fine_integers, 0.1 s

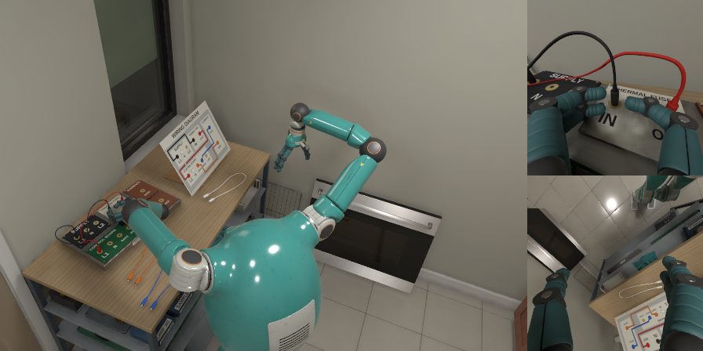R 319 -354 330, 0 0 -100, 0 100 0, 126, tips 0 -75 146, 12 74 147, -12 74 147. L 682 312 60, 69 69 -21, 70 -71 -3, 23, tips 0 21 129, 12 -19 131, -12 -19 130. Base. Camera -722 527 1386, 62 -44 -64, -53 -84 7
31909,-35438,32967,2,31397,-12,12610,0,-7490,14558,1152,7365,14673,-1151,7365,14673,68153,31177,6014,-19760,-7834,-15726,2310,0,2111,12913,1152,-1874,13068,-1151,-1945,13049,0,0,0

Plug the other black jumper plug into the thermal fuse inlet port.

31888,-35468,32930,2,31401,-7,12610,0,-7487,14559,1151,7361,14675,-1151,7361,14675,65766,28792,9283,-20192,-8041,-15278,2299,0,2113,12917,1152,-1873,13053,-1151,-1985,13042,-7,7,1
